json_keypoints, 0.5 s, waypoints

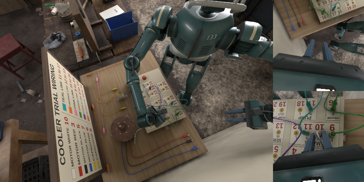R 489 -34 824, -53 31 -79, 50 86 0, 22. L 420 262 980, 9 -51 -85, -98 -19 0, 25. Base. Camera 698 -46 1598, -35 -23 -91, -40 91 -8
{"right": {"points": [551.6, -71.7, 919.1, 477.8, -52.7, 824.0, 499.3, -16.1, 824.2]}, "left": {"points": [408.4, 323.8, 1083.0, 397.4, 258.2, 980.5, 442.0, 266.7, 980.4]}, "base": [0.0, 0.0, 0.000]}

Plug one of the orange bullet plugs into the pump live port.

{"right": {"points": [564.2, -83.2, 970.0, 490.2, -67.1, 874.4, 512.5, -28.1, 874.2]}, "left": {"points": [408.5, 323.9, 1082.6, 397.5, 258.4, 980.2, 442.1, 266.8, 980.0]}, "base": [0.2, 0.0, 0.000]}
